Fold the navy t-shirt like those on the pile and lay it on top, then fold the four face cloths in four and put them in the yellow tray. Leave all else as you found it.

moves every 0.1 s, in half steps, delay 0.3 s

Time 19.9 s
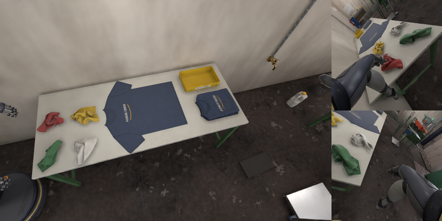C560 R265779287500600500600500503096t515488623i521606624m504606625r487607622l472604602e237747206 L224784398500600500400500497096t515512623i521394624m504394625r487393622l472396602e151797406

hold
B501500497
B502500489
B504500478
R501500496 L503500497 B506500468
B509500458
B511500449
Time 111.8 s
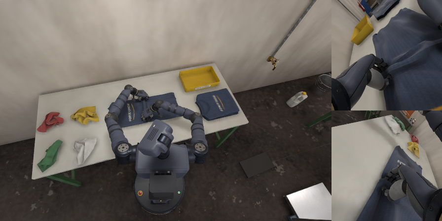C560 R474836424499600500404499472014t516539620i521566624m504570623r487572622l473574610e569787402 L461836472500600500404501472012t516460619i521435623m504429623r487428621l472426610e412781394

Rt499496502i500498500m500498501r500495500l500496500 Lt499505503i501501501
Rt499495502 L497510501t499505502r500503500l500503500
Rt499494502i500500501m500499501r500499500l500499500
Rt499491503m500498501r500501500l500501500 L498510499t499500500i500502500m500502501r500503500l500502500
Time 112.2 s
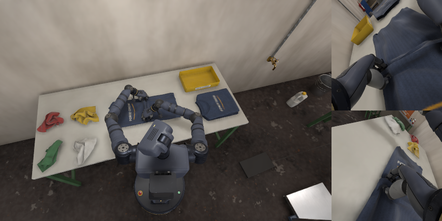C560 R474836424499600500404499472009t516541620i520563624m504566624r487565622l472567610e569787402 L461836472501600500404501472011t516461621i520437624m504433624r487435622l472434610e412781394

Rt500499501m500500501r500499500l500499500 Lt500493498i500505499m500504500
Rt501509498i500497499m500498500 Lt501488496i500507498m500505499
R503510503t501514496i500494498m501497499r500498500 Lt501489497l501501500
Rt502515495i500492498m501495499r500498500l500498500 Lt501488496i499508498m500504499r500501500l501502500
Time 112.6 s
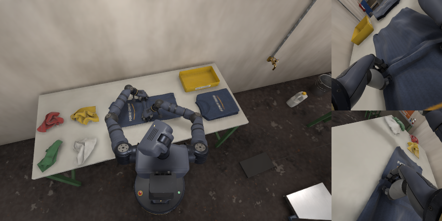C560 R474836423499600500404499472012t515536622i520562624m504565624r487563622l472564610e569787402 L461836472501600501404501472013t516465622i521438625m504434624r487438622l472437610e412781394

Rt503521490i500488496m500493498 Lt502479490i499513495m500507498r500502500
R502510501t503522489i500487496m500493498r500498500 Lt503477489i499515495m500508498
Rt503523488i500486495m500493498l500498500 Lt503476488i500516494r500502500l500501500
Rt503523489r500498500 Lr500502500l500501500
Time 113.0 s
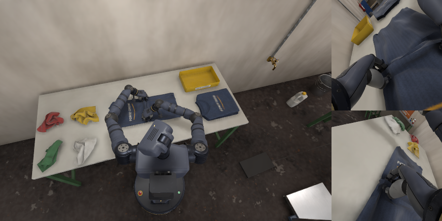C560 R474836424499600500404499472006t516541622i521561624m504563624r487561622l472563610e569787402 L461836472501600501404501472007t516461622i521439624m504437624r487440622l473438610e412781394

R502512501t503523488i499485495 Lt503475488i499517494m501508497r500503500l500502500
Rt503524488m500493498r500498500l500499500
Ri499484494l500499500
R502510501m500492497r500498499l500498500 Lt503474487i500518493m500508497r500503499l500502500
Rt503525487i499484494r500498499
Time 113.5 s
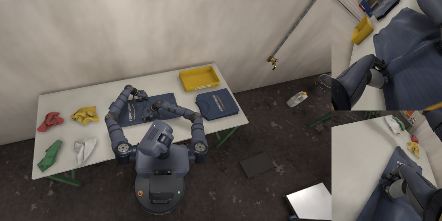C560 R474836424499600500404499472002t516543621i521560624m504560624r487559622l472560610e569787402 L461836472501600501404501472004t516459622i521440625m504440624r487442622l473441610e412781394

R501512503
Lm501508497
Ri499483494r501498500
hold
Rm501492497
R501510503l500499500 L497510501
